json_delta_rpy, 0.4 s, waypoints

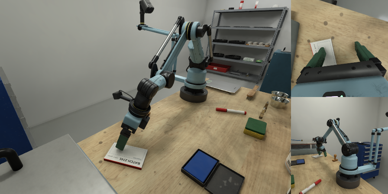R 525 18 30, 17 -32 -93, -89 -46 0, 94. Camera 776 361 400, -64 -63 -45, -70 71 1

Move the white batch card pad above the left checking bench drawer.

{"arm": {"position": {"x": 34.9, "y": 45.9, "z": 6.9}, "rotation": {"roll": -0.5, "pitch": -0.1, "yaw": 1.2}}}
